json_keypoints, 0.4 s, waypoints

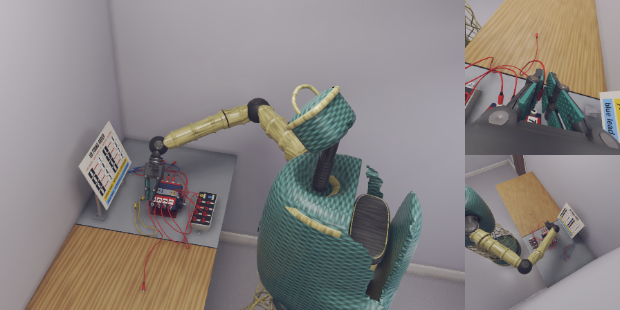R 736 -167 188, -15 69 -71, 98 21 0, 9. Base. Camera 56 934 1534, 21 -73 -65, -94 -34 8
{"arm": {"points": [753.7, -248.9, 273.8, 721.5, -169.6, 188.4, 750.3, -163.5, 188.3]}, "base": [0.0, 0.0, 0.000]}

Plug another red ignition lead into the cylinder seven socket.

{"arm": {"points": [756.6, -260.7, 232.4, 729.4, -179.8, 147.4, 749.3, -175.7, 147.4]}, "base": [-0.1, 0.1, 0.000]}
